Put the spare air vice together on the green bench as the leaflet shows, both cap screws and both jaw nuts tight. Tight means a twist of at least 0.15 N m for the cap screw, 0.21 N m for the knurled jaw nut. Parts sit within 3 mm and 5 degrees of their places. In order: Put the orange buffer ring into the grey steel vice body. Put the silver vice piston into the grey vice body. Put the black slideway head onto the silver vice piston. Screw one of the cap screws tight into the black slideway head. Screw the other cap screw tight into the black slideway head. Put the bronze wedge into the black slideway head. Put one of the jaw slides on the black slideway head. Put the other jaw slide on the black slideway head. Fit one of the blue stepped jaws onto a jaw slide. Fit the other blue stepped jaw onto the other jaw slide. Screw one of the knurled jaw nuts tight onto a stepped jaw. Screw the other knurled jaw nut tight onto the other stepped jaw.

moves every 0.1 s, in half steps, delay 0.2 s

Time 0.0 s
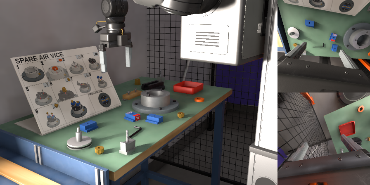C515 R617531655500600500431500427110e647442603 L480555518500600500569500572110e443468473

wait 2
R505502498
R515504496500502500500
R525508493499504502500
R533514489499504502500
R541520486497504501500
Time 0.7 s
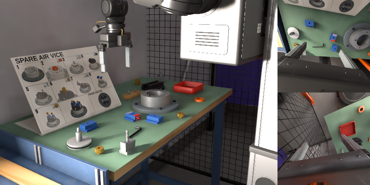C515 R618531655500600500431500428110e648442602 L480555518500600500569500572110e443468473

R546526479497506501500
R549534474497506503500e550522487
R550542467496506505500
R547552462493506506500
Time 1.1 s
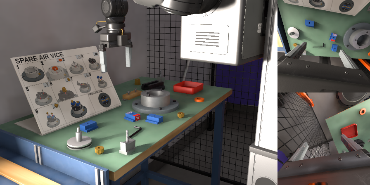C515 R626536652499600499428498430110e655446601 L480555518500600500569500572110e443469473

R542562455490504507500
R532570447489502506500
R520578441488498508500e552564490
R505584434487496510500e552578492
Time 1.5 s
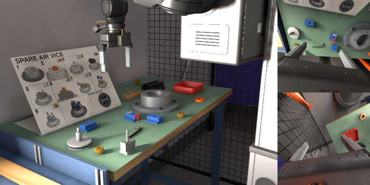C515 R635546644494600494426492433110e666453598 L480555518500600500569500572110e443468473

R490588430486492511500e544582495
R472588426486488511500e530586502
R454590421486482511500e521592507
R435586419488478512500e508598512
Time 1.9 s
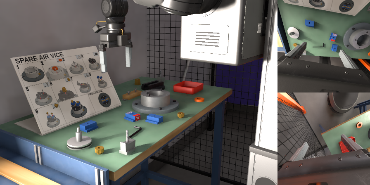C515 R635563631488598485430481432110e676466596 L480555518500600500569500572110e443469473

R421578417487474514500e496596518
R408568417489468515500
R400556419492464514500
R396548419494460513500e453580536
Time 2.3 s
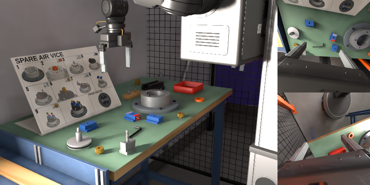C515 R623579616483595475443469424110e678485598 L480555518500600500569500572110e443469473

R394534424499458513500e441564539
R396520430503454512500e429552543
R403510433506452511500e422542542
R411504439507450510500e415526543
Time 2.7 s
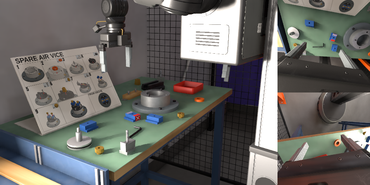C515 R602587601483593468468463413110e670500605 L480555518500600500569500572110e443468474

R422496448509450509500e411512542
R432490457515452506500e410500539
R443486466517454505500e415488534
R452482474518456504500e412480531
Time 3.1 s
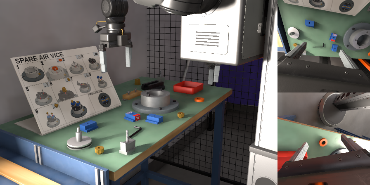C515 R586588590488594468501468405110e654506613 L480555518500600500569500572110e443468474

R462480483519456502500e418470527
R470480489521460503500e423466521
R477478497522464501500e429458517
R484478502520466500500e440456513
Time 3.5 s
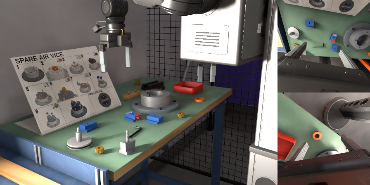C515 R577585585494597477530480407110e638502619 L480555518500600500569500572110e443469474

R489478506518470499500e443456510
R491480509516474498500e453462508
R493482510516478498500e457464503 Le500502500
R495484511514482498500e462468501
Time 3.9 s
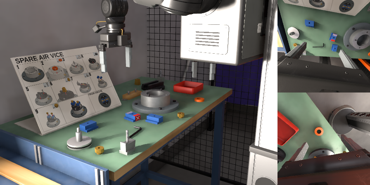C515 R574581586498599489550492414110e626494622 L480555518500600500569500572110e443468474

R499486508512486499500e471470500
R499488508510490498500e478476501
R500492504
R499498502503496499500
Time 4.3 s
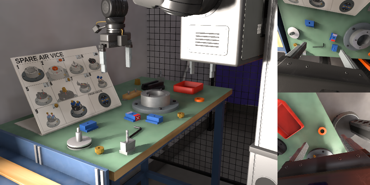C515 R573577588500600498559499420110e619488623 L480554518500600500569500572110e443469473

hold
R500500500
hold
hold
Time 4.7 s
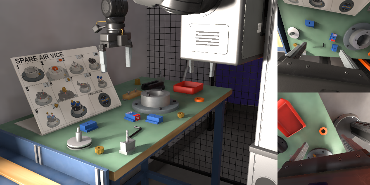C515 R573577588500600500561500421110e617486622 L480555518500600500569500572110e443469474

R501528498500500500460e493508501
R500556500500500500460
R500580500500500500460
R500588500500500500464
R503584499
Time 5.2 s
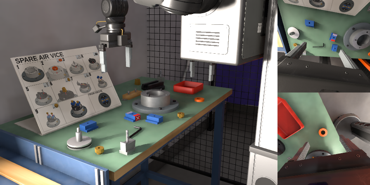C515 R573584588500600500561500421093e615488623 L480555518500600500569500572110e443469474

R503572499
R500554500
R498540499
R500522500
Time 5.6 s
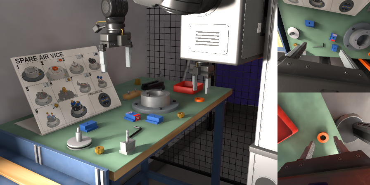C515 R573599588501600500562499421064e614500622 L480555518500600500569500572110e443469474

hold
hold
hold
hold
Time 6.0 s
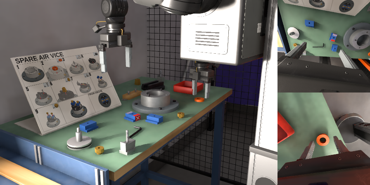C515 R573603588500600500561500421064e614504622 L480555518500600500569500572110e443469474

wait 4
R496508500
R490518502e489508500
R490524502e489510500
R495520502e494510499
R500514500e500508500
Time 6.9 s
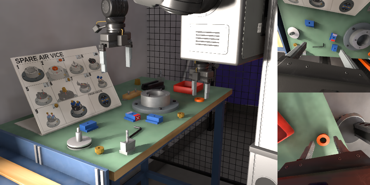C515 R572605589500600500561500421064e613504622 L480555518500600500569500572110e443469474

R501510498e502506501
R501504498501500503500e503502499
hold
hold
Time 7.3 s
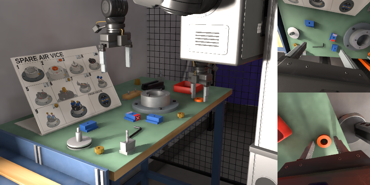C515 R572608589500600500561500421064e612506621 L480555518500600500569500572110e443469474

R499500502500500500464
hold
R500500500
hold
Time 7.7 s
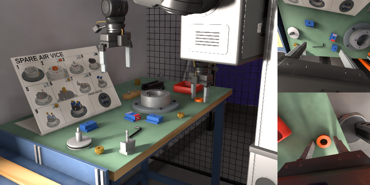C515 R572608589499600500561501421064e612506621 L480555518500600500569500572110e443469474

hold
hold
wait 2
R500468500 L496498494500486500500e502486495
R496438498 L493496490500472500500e503472488
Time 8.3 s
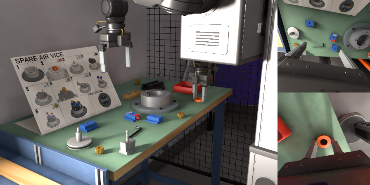C515 R572608589499600500561501421044e612506621 L480555518500600500569500572110e443469474

R479412493 L488494488500464500500e505464485
R462410483 L489496486500464500500e504468486
R434422475 L488496488500464500500e500478485
R413444468 L487498490500462500500e498488486
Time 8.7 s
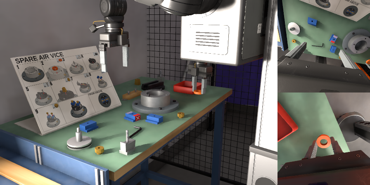C515 R570596588499600500561501421044e612500622 L479554517500600500555500583110e443465472

R400470464 L487498490500462500500e499486487
R394484462 L488498488500464500500e502478486
R394492462 L490498489500464500500e498482484
R394492462 L490500487500464500500e496494485
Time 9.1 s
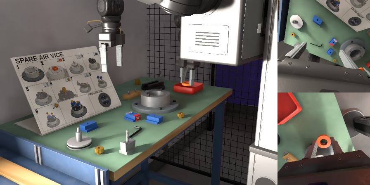C515 R553586582500600500561500421044e595491621 L476554514500600500533500594110e443461469

R394492462 L491502490500464500500
R399496462 L492506492500466500500
R412504467 L495506496500476500500
R426512474
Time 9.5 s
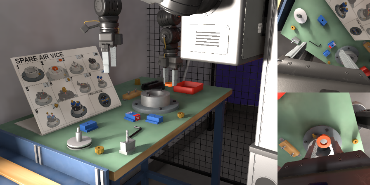C515 R532585575500600500561500421044e574490613 L474554512500600500509500600110e443459467

R451522483
R474524490
R491518496
L500500500
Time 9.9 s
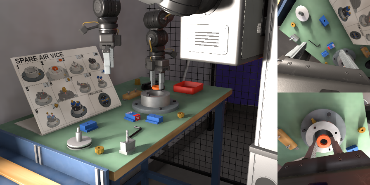C515 R519588570500600500561500421044e562493606 L474554512500600500501500600110e442460466

R500502500
hold
hold
hold
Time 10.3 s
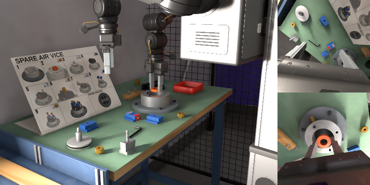C515 R519590570499600500561501421044e561495605 L474554512500600500502500600110e442460466

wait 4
R498500499
R497504501501500498500
R496508500
R497512501
R499512502
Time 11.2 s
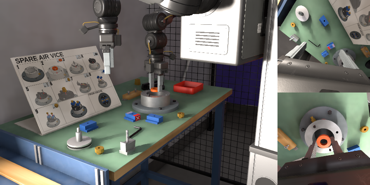C515 R518590570500600500561500421044e560495605 L474554512500600500502500600110e442460466

R500512500
R500512500
R501512498
R500512500
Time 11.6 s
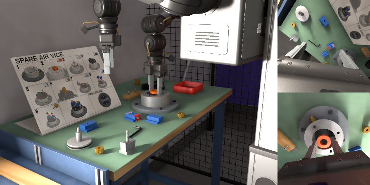C515 R518592570500600501561500421044e560497605 L474554512500600500502500600110e442460466

R500510500
R500510500
R502512501
R502512501e500500500
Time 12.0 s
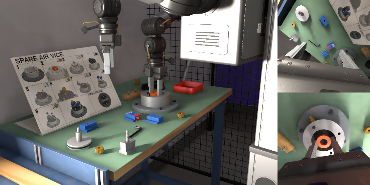C515 R518594570500600501561500421044e559498604 L474554512500600500502500600110e442460466

R500512500
R499512497
R501512498
R500512500
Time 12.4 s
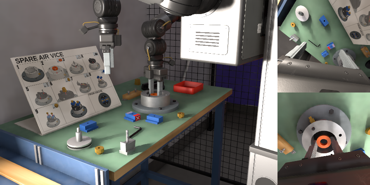C515 R518597570500600501561500421044e559499604 L474554512500600500502500600110e442460466

R500512500
R500512500
R500512500
R500510500
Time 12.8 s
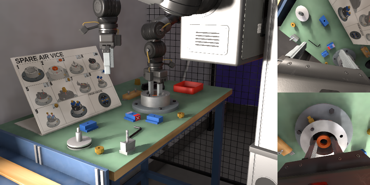C515 R518599570500600501561500421044e559501604 L474554512500600500502500600110e442460466

R500510500
R500512500
R500512500
R502512501
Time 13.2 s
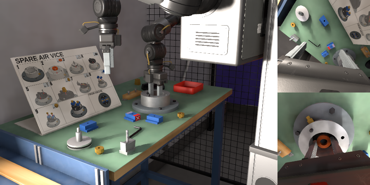C515 R518601570500600501561500421044e559503603 L474554512500600500502500600110e442460466

R502512501
R500510500
hold
R500500500
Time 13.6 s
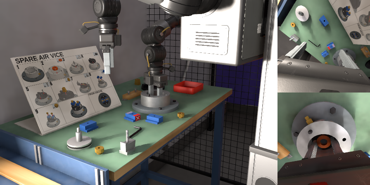C515 R518604570500600501561500421044e559504603 L474554512500600500502500600110e442460466

hold
hold
hold
hold
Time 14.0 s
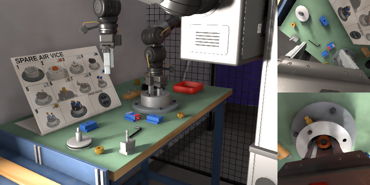C515 R518604570500600501561500421044e559505603 L474554512500600500502500600110e442460466

hold
R501500498500500500510
R501500498498500499503
hold
hold
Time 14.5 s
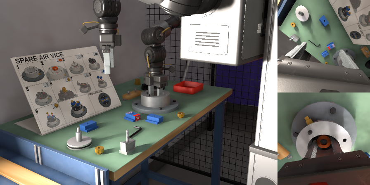C515 R518604570500600501561500421048e559505603 L474554512500600500502500600110e442460466

hold
hold
hold
R500500500
hold
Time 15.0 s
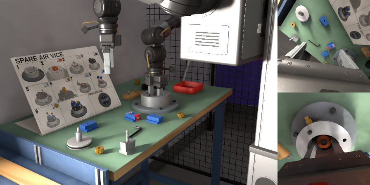C515 R518604570500600500561500421047e559505603 L474554512500600500502500600110e442460466

hold
R500468500
R500434500
R503404497
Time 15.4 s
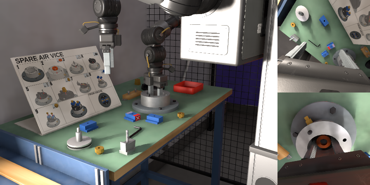C515 R518604570501600500561499421047e559505603 L474554512500600500502500600110e442460466

R510398491
R531412474e508424508
R554438456500500500500e504430502
R566470446e499458497
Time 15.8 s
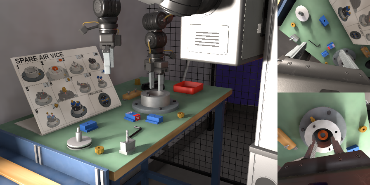C515 R519586569500600500561500421047e560494605 L474554512500600500502500600110e442460466

R562496449e498490499
R544516465
R525524478
R510520491
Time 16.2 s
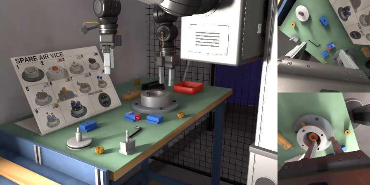C515 R531581560500600500561500421047e561486605 L474554512500600500502500600110e442460466

hold
hold
hold
B499500498
B496500490
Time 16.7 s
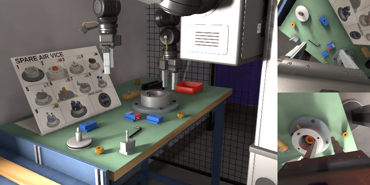C515 R533584558500600500561500421047e560489605 L474554512500600500502500600110e442460466

B492500479
B488500467
L506498501 B485501456
B481501446
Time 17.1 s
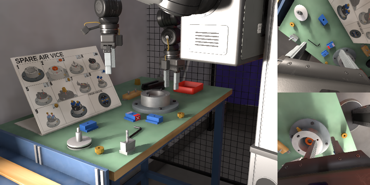C515 R536584558500600500559500419047e565489604 L476555514500600500504500600110e443460469

R504500500 L504498502 B478501439
L502498501 B475502432
R503498499500502500500 B473502425
R503498499 B472502422
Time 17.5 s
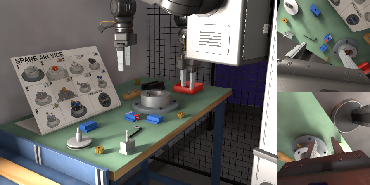C515 R555584559500600500547500412047e590489600 L489555524500600500519500598110e450460484

B471502421
L500500500 B470502418
B471502420
B472502421
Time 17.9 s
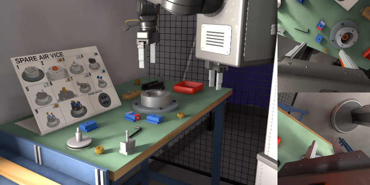C515 R584584554500600500525500403047e628489586 L512554535500600500541500591110e465460505

B473502425
B475502431
B478502440
B481501448
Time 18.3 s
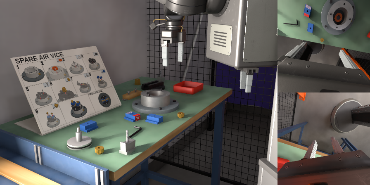C515 R612584542500600500501500400047e662489563 L537554540500600500561500579110e484460522

B484501458
L496500500 B488501467
R497500501 B492501477
R497500501 B496501489
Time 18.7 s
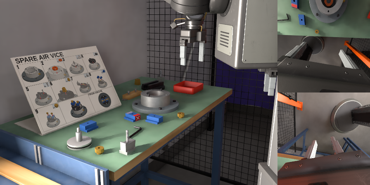C515 R629584530500600500486500401047e681489543 L555554540500600500573500569110e500460531

R497502503500498500500 L497502501 B502501497
B512501500
B524501499
R499502506 B535500496
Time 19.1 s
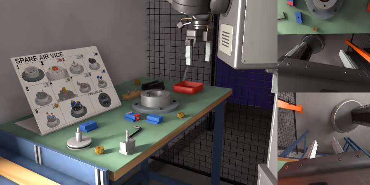C515 R633584527500600500482500402047e686489538 L559554540500600500575500566110e503460533

B544500494
B552500495
B559500497
B564500497
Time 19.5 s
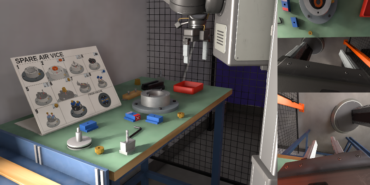C515 R632584540500600500482500402047e686489552 L559554553500600500575500566110e504460547

B567500497
B568500497
B566500497
B564500497
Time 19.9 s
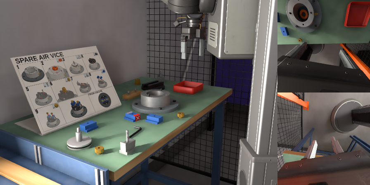C515 R634584567500600500482500402047e687489578 L560554580500600500576500565110e505460574

B559500497
B552499497
B543499497
B534500499
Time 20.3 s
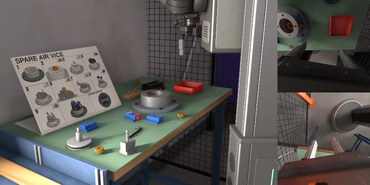C515 R635585591500600500482500402047e689489604 L562555605500600500576500565110e506460601

B522500501
B511500500
B503500503
B500500511
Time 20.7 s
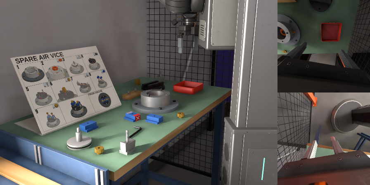C515 R636585609500600499481499402047e690489619 L563555623500600499576501565110e507460616

B500500521
R497500501 L497500501 B501500531
B501500539
B502500546
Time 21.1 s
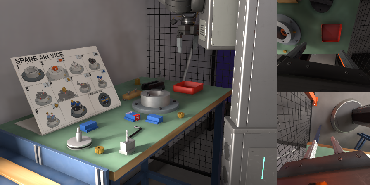C515 R634584610500600500483500401047e687489622 L561554622500600500575500566110e505460615

L497500497 B502500554
R499498497 B502500560
B502500567
L498500499 B503500572
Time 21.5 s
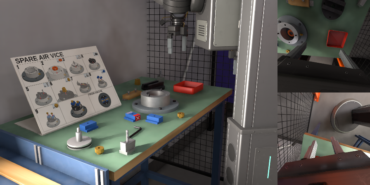C515 R621584614500600500496500400047e672489633 L546554617500600500565500576110e492460602

R497500501 B503500576
B503500579
B503500583
B503500585
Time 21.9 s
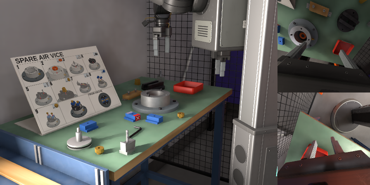C515 R599584617500600500517500401047e645489646 L525555604500600500548500587110e476460578

B503500584
B503500584
B503500583
B503500578
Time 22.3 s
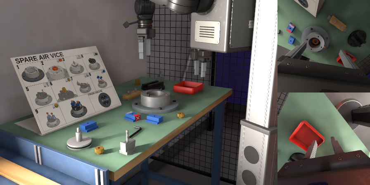C515 R573584614500600500541500409047e611489653 L505554584500600500526500597110e463460547

B503500576
B503500570
B503500566
B502500559
